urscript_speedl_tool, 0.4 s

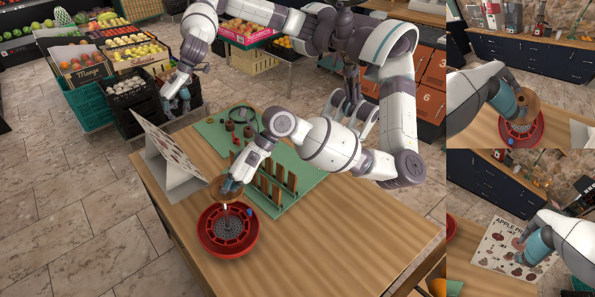R -237 604 863, 0 100 0, -89 0 -46, 16, tips 21 32 153, 23 83 155, 9 54 93. L -55 656 541, -49 85 18, 32 -2 95, 23, tips 21 -27 153, 23 -85 154, 9 -56 79. Base. Camera 1806, -7 68 73, 99 10 0

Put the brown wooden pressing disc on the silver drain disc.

speedl(in_tool([0.000, 0.000, 0.000, 0.00, 0.00, 0.00]), a=5) # right
rq_move(220) # right
set_thumb([0.000, 0.000, 0.000]) # right
set_index([0.000, 0.000, 0.000]) # right
set_middle([0.000, 0.000, 0.000]) # right
speedl(in_tool([-0.010, -0.027, 0.042, 0.01, 0.00, -0.01]), a=5) # left
rq_move(238) # left
set_thumb([0.004, -0.001, 0.000]) # left
set_index([0.000, 0.000, 0.000]) # left
set_middle([0.000, 0.000, 0.000]) # left
set_base([0.000, 0.000, 0.000])
